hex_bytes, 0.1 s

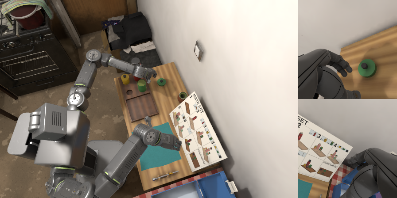R 53 885 211, 0 100 0, 100 0 -3, 81, tips 13 -10 103, 18 89 104, 3 90 105, -11 90 102, -24 88 86. L -26 1154 738, 0 100 -1, -68 -1 -73, 36, tips 13 -15 105, 20 -64 105, 5 -64 105, -9 -34 55, -18 -33 50. Base. Camera 1300, -4 90 44, 100 4 0

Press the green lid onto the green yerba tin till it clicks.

80080080080080080000080080080080080080080080080080080080080080080084772D8B28077FF7658D1800800800800800800800800800800800800800800800800800800
